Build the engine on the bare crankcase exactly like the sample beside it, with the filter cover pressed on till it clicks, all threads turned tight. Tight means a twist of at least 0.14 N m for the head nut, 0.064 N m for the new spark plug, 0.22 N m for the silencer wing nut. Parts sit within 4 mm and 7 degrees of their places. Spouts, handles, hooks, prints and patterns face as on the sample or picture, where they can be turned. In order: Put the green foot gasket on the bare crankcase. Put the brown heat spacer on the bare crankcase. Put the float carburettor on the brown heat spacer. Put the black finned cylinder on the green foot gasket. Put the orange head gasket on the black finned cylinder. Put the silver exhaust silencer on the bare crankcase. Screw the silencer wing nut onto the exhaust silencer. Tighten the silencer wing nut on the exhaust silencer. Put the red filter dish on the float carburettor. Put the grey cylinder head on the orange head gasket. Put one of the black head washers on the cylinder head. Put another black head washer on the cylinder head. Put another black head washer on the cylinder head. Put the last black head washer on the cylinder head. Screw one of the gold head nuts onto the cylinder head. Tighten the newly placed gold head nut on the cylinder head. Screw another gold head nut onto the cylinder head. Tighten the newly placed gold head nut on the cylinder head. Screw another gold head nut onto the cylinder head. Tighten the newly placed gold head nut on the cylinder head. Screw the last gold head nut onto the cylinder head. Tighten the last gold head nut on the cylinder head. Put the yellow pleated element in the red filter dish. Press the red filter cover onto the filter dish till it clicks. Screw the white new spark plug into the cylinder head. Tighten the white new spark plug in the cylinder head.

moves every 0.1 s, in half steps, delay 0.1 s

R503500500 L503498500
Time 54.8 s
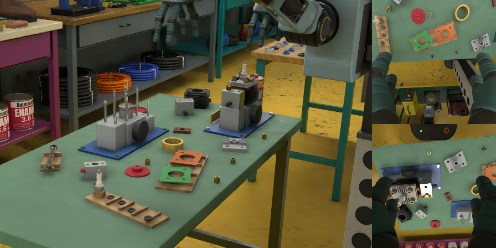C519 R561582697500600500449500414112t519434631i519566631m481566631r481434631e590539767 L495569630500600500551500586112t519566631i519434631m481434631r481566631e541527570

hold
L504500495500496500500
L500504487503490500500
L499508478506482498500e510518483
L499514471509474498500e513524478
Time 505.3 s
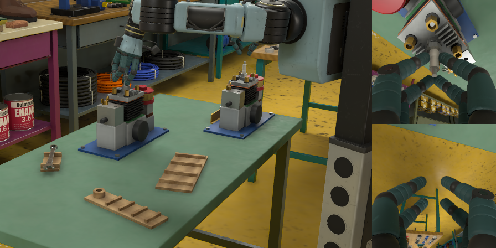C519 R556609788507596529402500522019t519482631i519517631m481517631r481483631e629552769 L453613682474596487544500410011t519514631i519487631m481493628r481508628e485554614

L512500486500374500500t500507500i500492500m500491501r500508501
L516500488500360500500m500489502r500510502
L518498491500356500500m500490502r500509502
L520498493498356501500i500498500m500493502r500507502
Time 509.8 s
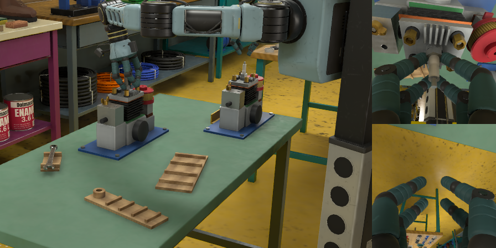C519 R556609788507596529402500522019t519482631i519517631m481517631r481483631e629552769 L461617682526595486545500589014t519515629i519485630m481495630r481505630e485558621

L496498491500584500500
L494498492500580500500
L495498494500578500500
L494498495502578499500
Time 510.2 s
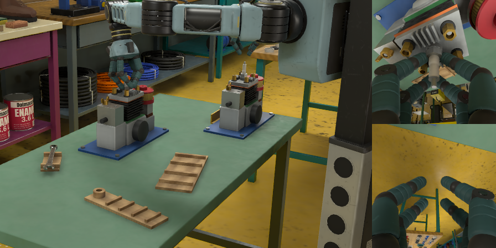C519 R556609788507596529402500522019t519482631i519517631m481517631r481483631e629552769 L459617680517595475582500557014t519515630i519485630m481495630r481505630e485557625

L494498495502578499500
L495498496502576499500
L495498496500566500500
L496498498500554500500
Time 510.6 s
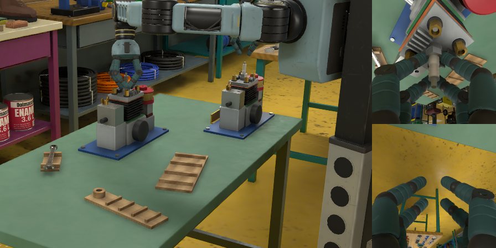C519 R556609788507596529402500522019t519482631i519517631m481517631r481483631e629552769 L458617679505596471599500515014t519515629i519485630m481495630r481505630e485557625

L497498500500544500500
L497498500500540500500
L497498500500536500500
L497498500500532500500
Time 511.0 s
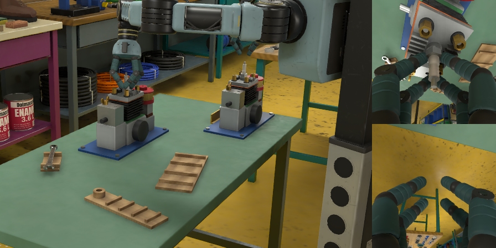C519 R556609788507596529402500522019t519482631i519517631m481517631r481483631e629552769 L457617679497595470599500489014t520515629i519485630m481495630r481505630e485556624

L500498500
L500498500500512500500
hold
Lt498473486i501541471
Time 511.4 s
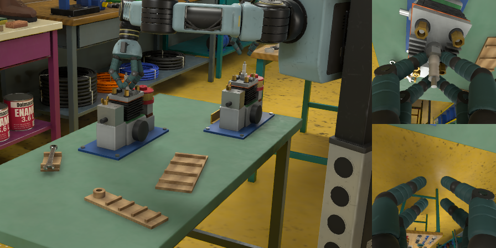C519 R556609788507596529402500522019t519482631i519517631m481517631r481483631e629552769 L456617679494595471598500478014t521515629i519485630m481495630r481505630e485556623

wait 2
Lt499486494i501524489m500522487r500478487
Lt501500500i500500499m500499500r500499500
Lt500502500i500498500m500498500r500502500
Lt500504500i500496500m500496500r500504500
Lt499506500i500494500m500489500r500512500
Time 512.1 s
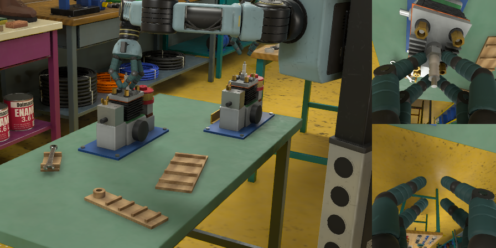C519 R556609788507596529402500522019t519482631i519517631m481517631r481483631e629552769 L456617679493595471597500477019t521517630i519482631m481492631r481507631e485556623

Lt499507501i500494500m500488500r500513500
L503498498t498505501i500498500m500489500
Lt499499501r500507500
L503492498i500502500
